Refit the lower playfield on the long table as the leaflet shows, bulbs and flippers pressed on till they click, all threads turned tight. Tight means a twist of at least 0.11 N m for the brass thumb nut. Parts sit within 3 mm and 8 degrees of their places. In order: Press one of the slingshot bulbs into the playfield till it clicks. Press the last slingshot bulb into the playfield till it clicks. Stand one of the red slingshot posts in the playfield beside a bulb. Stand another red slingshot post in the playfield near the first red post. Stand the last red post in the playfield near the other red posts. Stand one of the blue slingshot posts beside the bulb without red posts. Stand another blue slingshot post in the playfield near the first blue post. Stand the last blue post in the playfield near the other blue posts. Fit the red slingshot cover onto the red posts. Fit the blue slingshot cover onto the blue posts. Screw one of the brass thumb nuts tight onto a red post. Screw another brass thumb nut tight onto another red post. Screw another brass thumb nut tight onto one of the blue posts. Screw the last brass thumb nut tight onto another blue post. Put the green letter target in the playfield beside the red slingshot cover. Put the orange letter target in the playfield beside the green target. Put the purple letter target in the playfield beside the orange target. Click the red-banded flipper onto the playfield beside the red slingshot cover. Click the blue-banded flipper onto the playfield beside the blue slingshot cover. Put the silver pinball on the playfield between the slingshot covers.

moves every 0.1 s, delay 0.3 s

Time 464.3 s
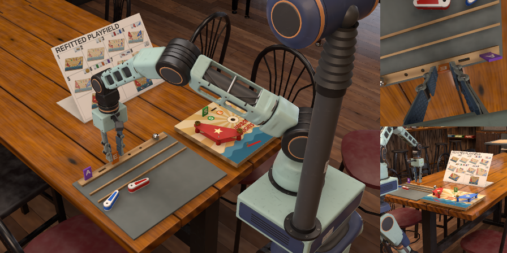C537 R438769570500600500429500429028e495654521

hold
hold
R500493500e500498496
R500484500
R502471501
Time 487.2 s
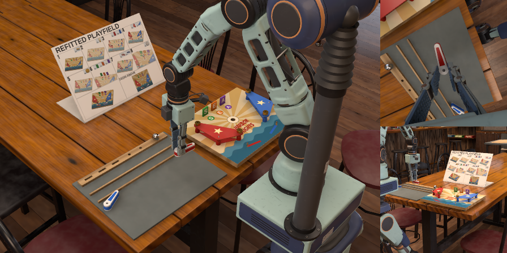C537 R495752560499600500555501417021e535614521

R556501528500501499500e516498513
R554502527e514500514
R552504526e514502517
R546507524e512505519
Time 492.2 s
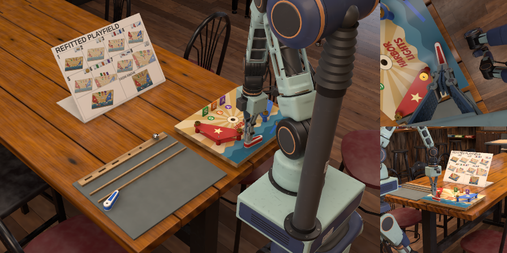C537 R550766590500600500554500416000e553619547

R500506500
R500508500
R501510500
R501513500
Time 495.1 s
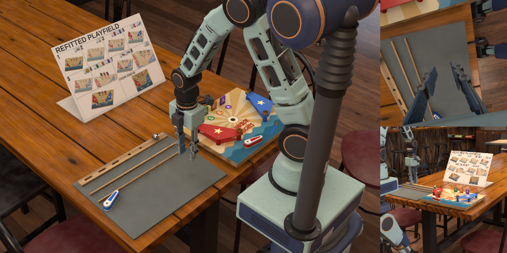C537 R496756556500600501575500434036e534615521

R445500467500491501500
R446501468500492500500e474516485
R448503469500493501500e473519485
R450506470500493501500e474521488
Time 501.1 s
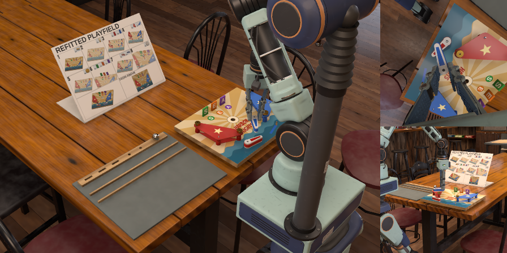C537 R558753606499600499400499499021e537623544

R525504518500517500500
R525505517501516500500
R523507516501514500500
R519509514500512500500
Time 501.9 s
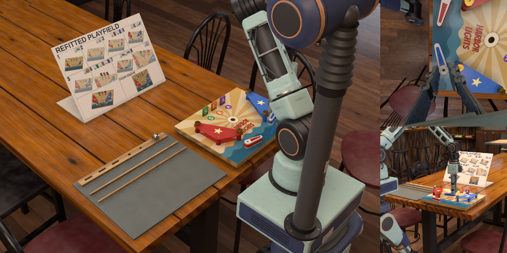C537 R577757620499600499409500542021e541633560

R501504500
hold
hold
hold
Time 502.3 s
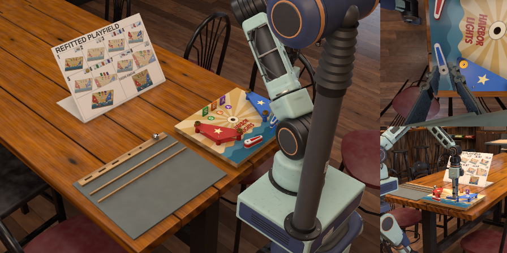C537 R579762621499600500412499547021e542637564

R499501499500499500500
R498503499500498500500
R498504500e496505502
R499505500e497506503
R500507500
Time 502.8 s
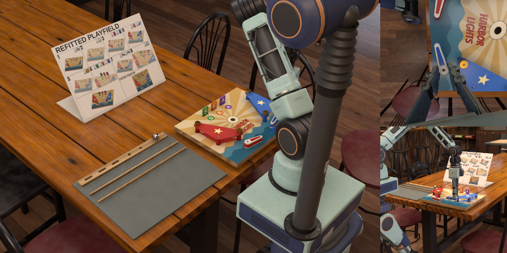C537 R579763621499600500411499546021e542637564

R501507500
R500508500
R500508500
R500506500
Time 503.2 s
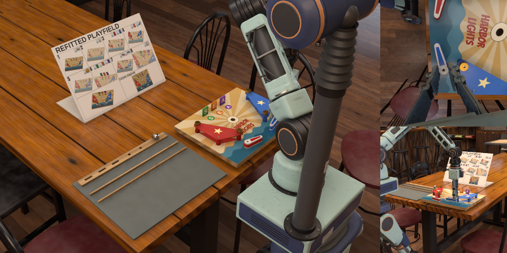C537 R579765621500600500411499545021e541639565

R500504500
hold
hold
hold
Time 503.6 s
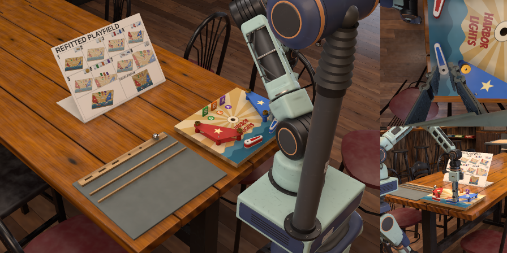C537 R579768621499600500411499545021e541641567

R500500500500500500510
R500500500500500500507
hold
hold
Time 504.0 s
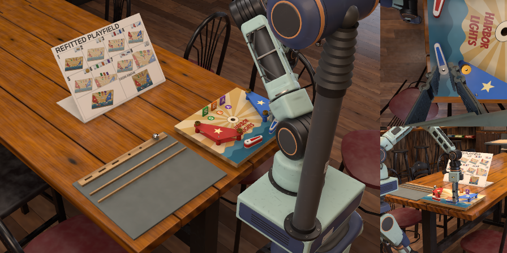C537 R579769621500600500411499545022e541641567

R500499500
R500497500
R500495500
R500492500
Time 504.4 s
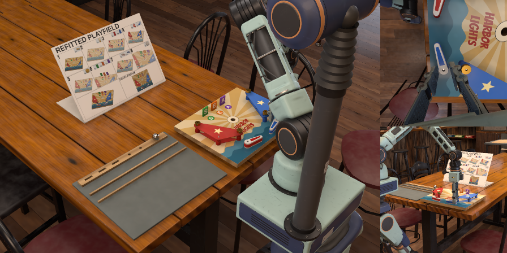C537 R579769621500600500411499545029e541641567

R500493500
hold
hold
R500500500499500500471
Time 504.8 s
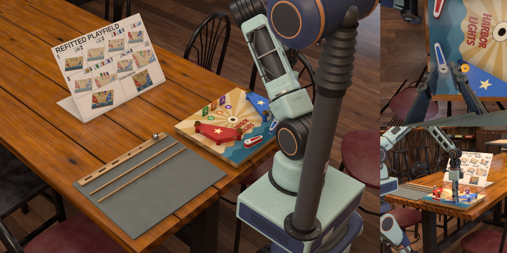C537 R579766621500600501411499545029e541640566

hold
R500500500500500500500
hold
hold
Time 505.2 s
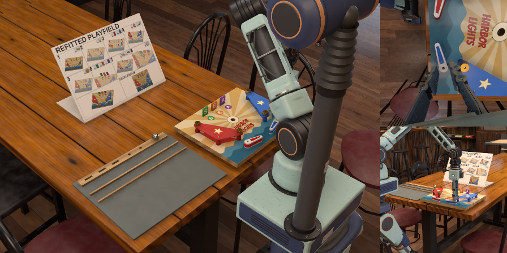C537 R579766621500600500411500545022e541639566

hold
hold
R500503500
R500506500
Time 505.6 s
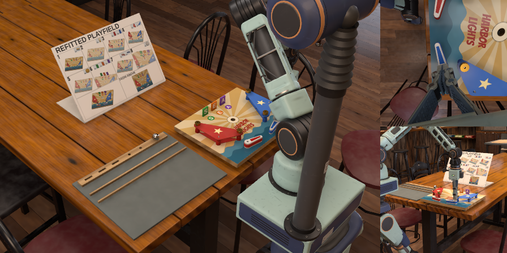C537 R579766621500600500411500545000e541639566

R500508500
R500510500
R500514500
R500518500
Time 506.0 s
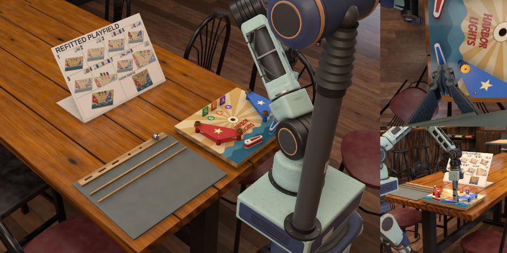C537 R579767621500600500411500545000e541640566

R500518500
hold
hold
R500513499
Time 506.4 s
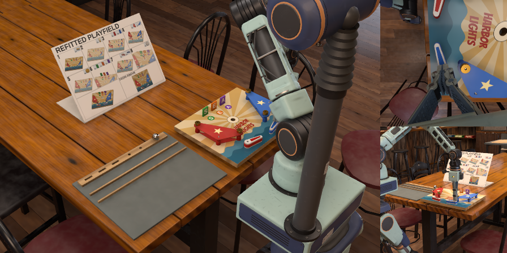C537 R579768621499600501411499545000e542641567

R500507500
R500500500
R500492500
R498481499
R494474498500498500500
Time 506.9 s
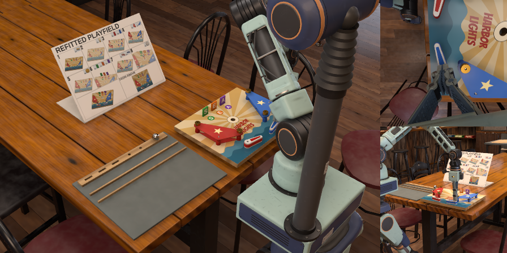C537 R579768621499600500411499545000e541641567

R480478497500493500500e489487483
R463486495500487500539e483489480
R449493492500483500500e480490478
R442497491500480500500
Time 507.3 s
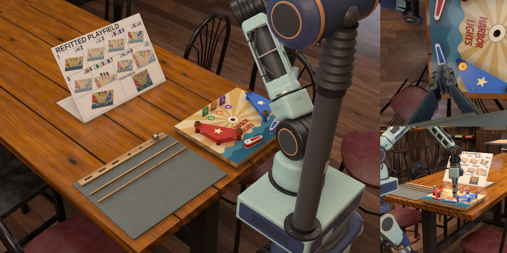C537 R578761621499600500410499544000e541636563

R439499490500479500500
R438500490500479500500
R437500490500479500500
R438500490499479500500
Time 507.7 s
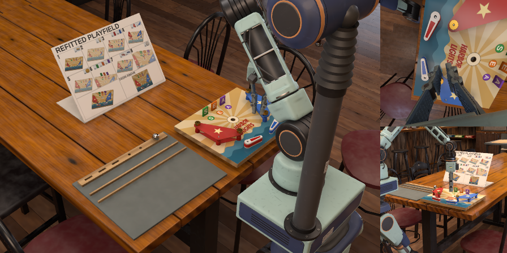C537 R557756617500600500402499521020e533632553

R438500490499479500500e481504484
R438500490500479501500e481506485
R438500491500479501500
R440500491500479501500
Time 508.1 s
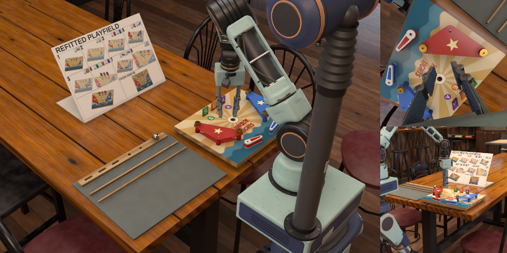C537 R530756612500600500401500489039e525631544

R447500492500482501500
R454501493500484500500
R455503493500485501500
R454506493500485501500
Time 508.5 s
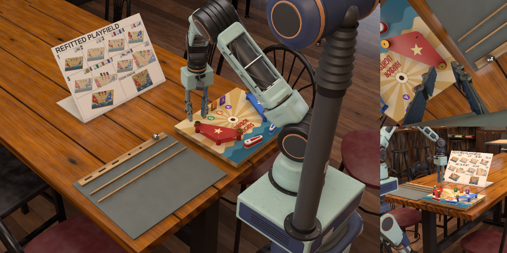C537 R502756608500600500409500458039e517634538

R457510493500486501500
R465515494500488500500
R475518497501491501500
R486519498501495501500
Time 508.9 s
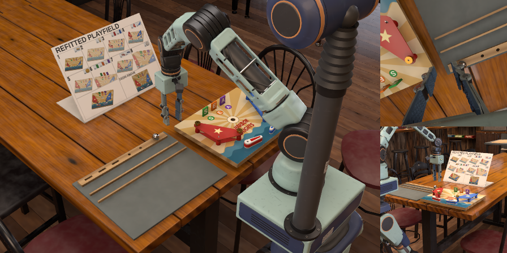C537 R482757604500600500422500437039e511639537

R494515499500498501500e493511501
R498511500e495508501
Re499503501
hold
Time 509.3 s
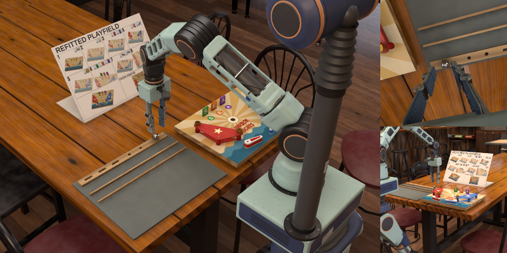C537 R470765602500600500432500427039e506646538

hold
R500500500
R500502500
R499506500
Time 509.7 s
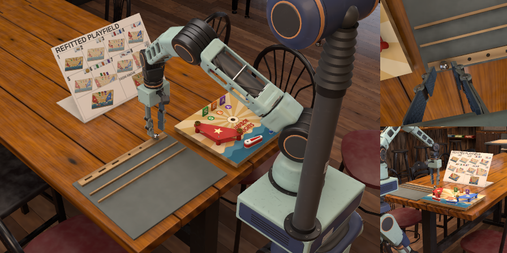C537 R470768602499600500432499427039e505648538

R498510500
R498513500
R499514500
R500512499
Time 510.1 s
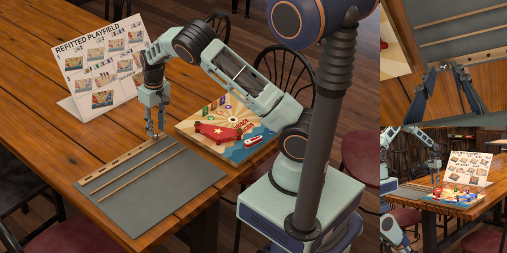C537 R470769602499600500432499427039e504649538

R500507500
hold
hold
R501500500500500500482
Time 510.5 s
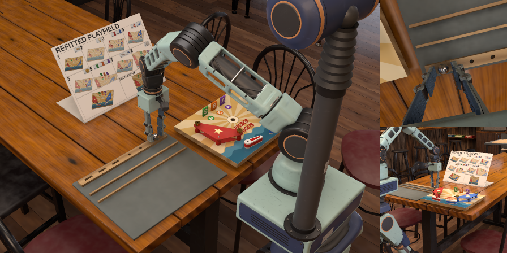C537 R469774602499600500432499427039e503652540

hold
R500500500
hold
hold
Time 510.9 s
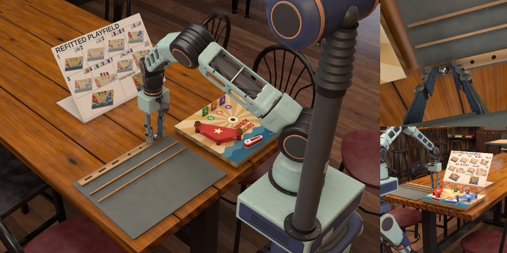C537 R469775602499600500432499427036e503653540

R500500500500500500494
hold
hold
R500493500
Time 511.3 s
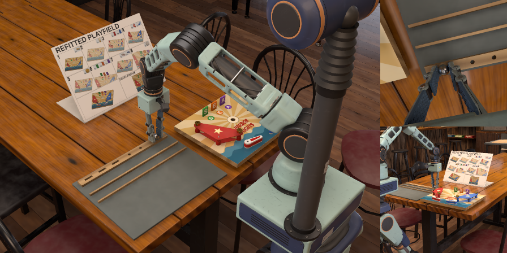C537 R469775602499600500432499427025e503653540

R500484500
R503471501
R508461503
R523462508
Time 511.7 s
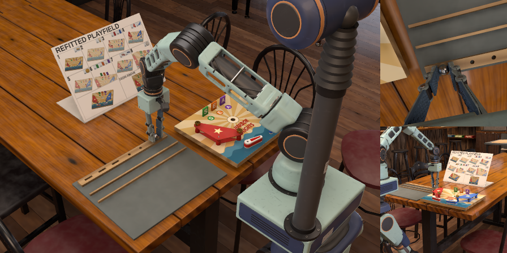C537 R469774602499600500432499427025e503652540

R539470514
R550482519e520481508
R556492520
R558499521
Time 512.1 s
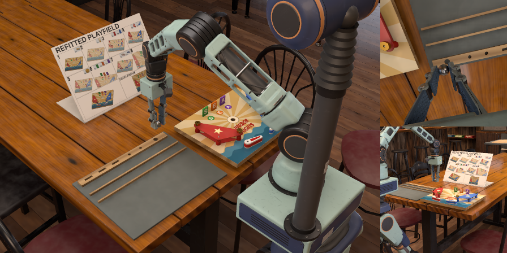C537 R474759604499600500432500427025e509642537

R558500521
R558501521
R558501521
R556504520e519501519
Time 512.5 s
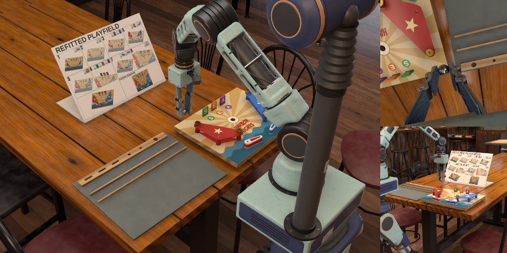C537 R498754613499600500432499427025e519635543

R552507519
R543514516
R534519513
R521521508
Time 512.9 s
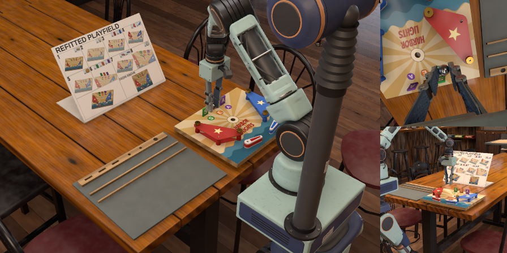C537 R523755622499600500432499427025e528634552

R510521503
R504516501
R501509500
R499504500
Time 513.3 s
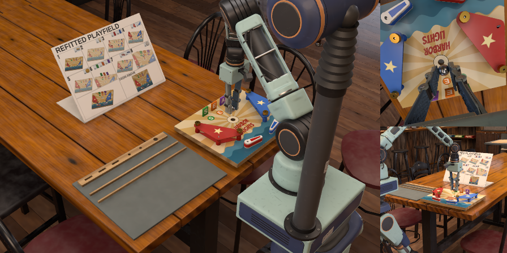C537 R538763628499600500432499427025e534638560

hold
R500500500
hold
hold
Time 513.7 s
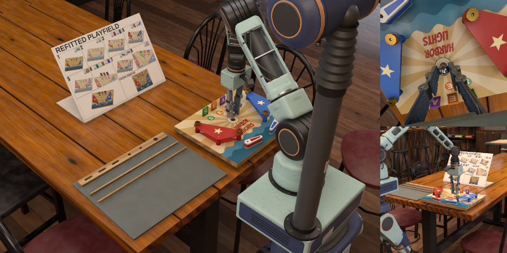C537 R539768629499600500432500427025e534640563

R501501499
R501503499
R501504499
R501505500
R500505500
R500505500
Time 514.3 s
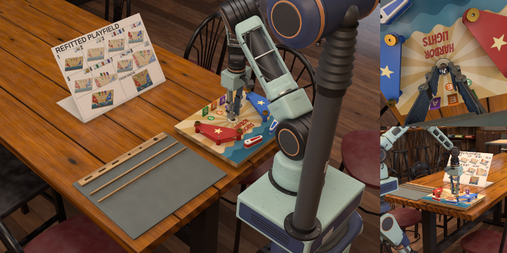C537 R540769628499600500432500427025e534641563

R500503500
R500501500
R500500500
R500500500500500500514
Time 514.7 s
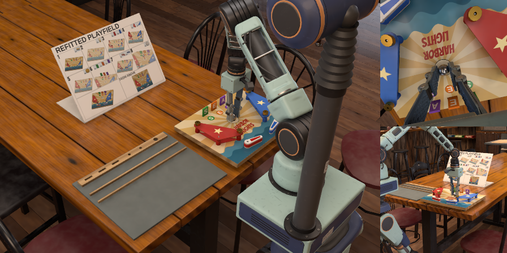C537 R540771628500600500432500427025e534642564

hold
R500500500
hold
hold
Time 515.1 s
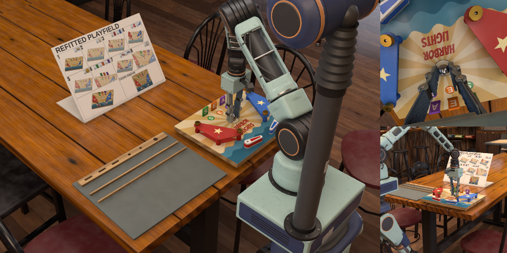C537 R540772628499600500432500427028e534642564

hold
R500493500
R500484500
R501470499
R501458498500500500540e501480482
